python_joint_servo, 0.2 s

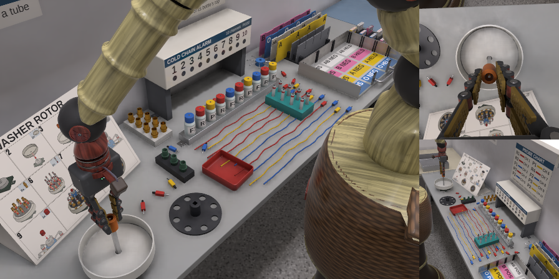R joints -28 33 30 79 0 38 49, 591 303 166, 0 -1 -100, 35 94 -1, 25. Torso joints 411. Base. Camera 175 729 871, 29 -70 -65, -93 -38 0
arm.servo_j([-0.495, 0.580, 0.515, 1.373, -0.006, 0.670, 0.860])
arm.gripper.move(0.025)
torso.move(0.411)
base.move(0.000, 0.000, 0.000)

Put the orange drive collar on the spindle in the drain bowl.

arm.servo_j([-0.496, 0.590, 0.519, 1.369, -0.006, 0.661, 0.861])
arm.gripper.move(0.017)
